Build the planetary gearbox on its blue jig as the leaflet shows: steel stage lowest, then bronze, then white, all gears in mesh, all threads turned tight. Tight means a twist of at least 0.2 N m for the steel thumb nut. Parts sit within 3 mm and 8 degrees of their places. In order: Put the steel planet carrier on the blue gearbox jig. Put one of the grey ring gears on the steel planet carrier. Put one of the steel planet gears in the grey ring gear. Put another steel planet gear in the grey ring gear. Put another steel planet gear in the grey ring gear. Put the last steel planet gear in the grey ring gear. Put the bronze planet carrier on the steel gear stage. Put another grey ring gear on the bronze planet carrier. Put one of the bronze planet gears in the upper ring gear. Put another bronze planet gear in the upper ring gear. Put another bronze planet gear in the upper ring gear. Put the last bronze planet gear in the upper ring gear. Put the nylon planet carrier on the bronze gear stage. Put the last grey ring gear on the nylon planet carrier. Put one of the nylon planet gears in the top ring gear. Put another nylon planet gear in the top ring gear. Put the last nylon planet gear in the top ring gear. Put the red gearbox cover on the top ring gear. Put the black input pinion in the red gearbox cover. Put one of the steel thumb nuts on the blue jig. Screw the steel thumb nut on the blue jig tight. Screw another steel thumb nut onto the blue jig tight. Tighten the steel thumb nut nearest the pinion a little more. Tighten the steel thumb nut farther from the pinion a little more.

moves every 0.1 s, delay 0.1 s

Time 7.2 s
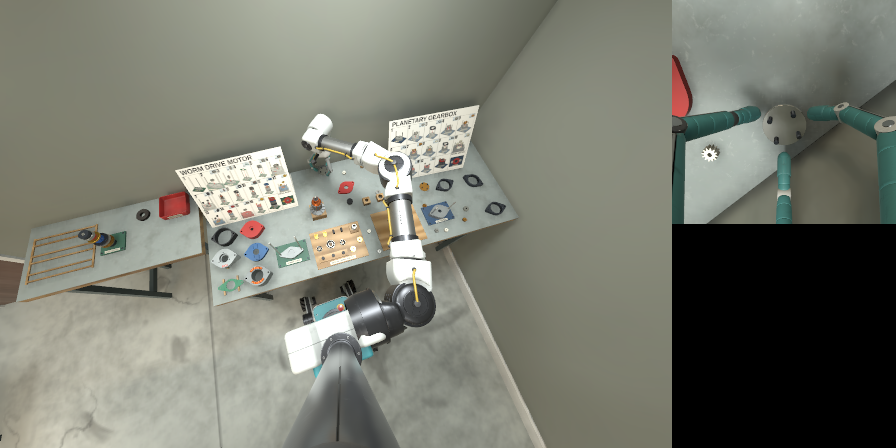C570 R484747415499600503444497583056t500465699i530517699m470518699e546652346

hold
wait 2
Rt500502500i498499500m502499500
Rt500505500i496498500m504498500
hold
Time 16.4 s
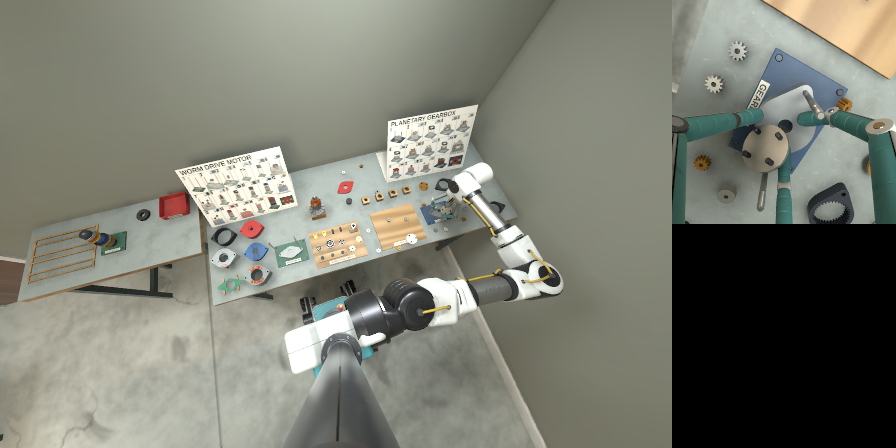C569 R622745357499600501475499597039t500469699i520512697m480512697e638667265

R499488501t500493501i512507502m488507502
R500483500502499499500e500504497
R501479498505497496500e501506490
R506477497509495493500e501512482
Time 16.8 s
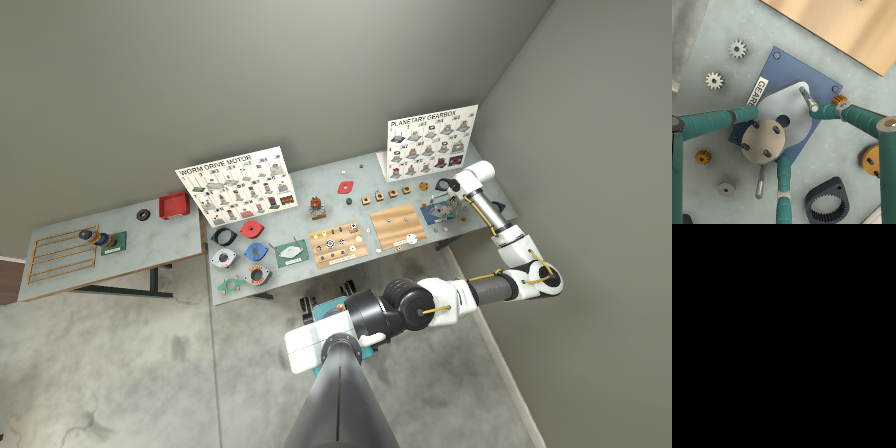C569 R622743358499600502475498597062t500462700i532519700m468519699e638667265

R514476494513493490500e502512469
R522476492516491488500t500501500i499500500m501500500e501516459
R528477489518490487500
R529482484519490486500t500502500i497498500m503498500
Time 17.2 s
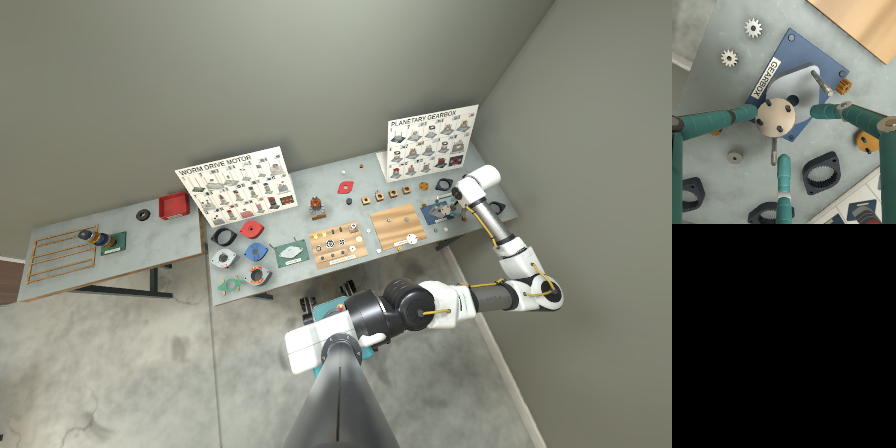C569 R628735357509598516467488593063t500462700i533519700m467519699e638670257

R527489477519490486500t500507499i492495499m508495499
R522497470518490486500t500502500i498498500m502498500e488521428
R516503465518491486500i501501500m499501500e482522425
R506508470517491487500i503502500m497502500e479522433
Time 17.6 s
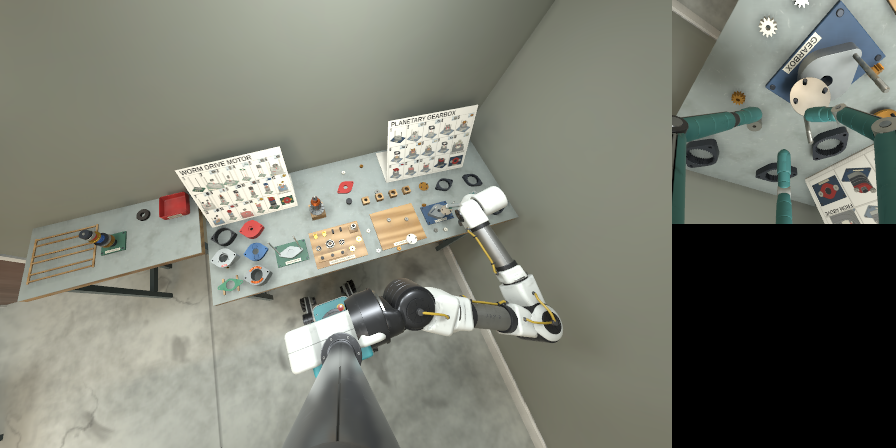C569 R637732352521590537454475585052t500466699i528516699m472516699e637676238

R492510480516492488500e481515448
R480512493515492488500t500501500i499499500m501499500e487505463
R470514502516491488500e491499475
R467514507516491488500t500502500i498499500m502499500e495496483
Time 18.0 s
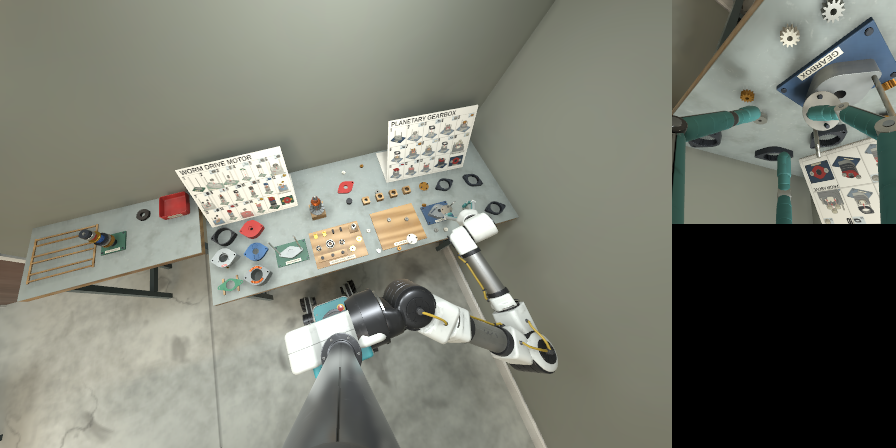C569 R636734348529579554443469576056t500465700i530517699m470517699e631681219

R467513508515491489500t500507499i492496499m508496499e496500489
R473509507512493492500t500501500i500500501m500500501e498500494
R482505504507495495500i502501500m498501500e498503497
Re499501498
